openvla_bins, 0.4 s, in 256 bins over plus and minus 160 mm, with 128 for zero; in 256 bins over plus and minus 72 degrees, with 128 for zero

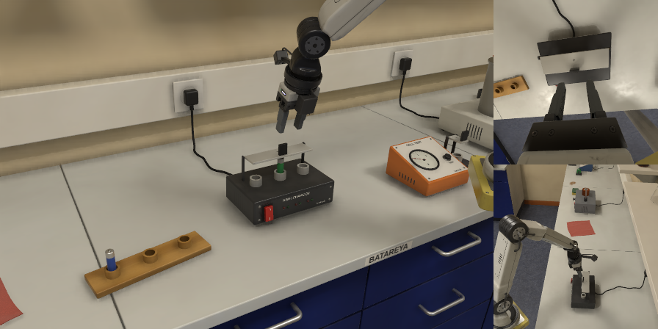R 86 -80 915, -15 73 66, 88 -21 43, 32. Camera 1387, 1 -90 -45

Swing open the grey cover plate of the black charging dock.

124 139 137 128 128 127 105
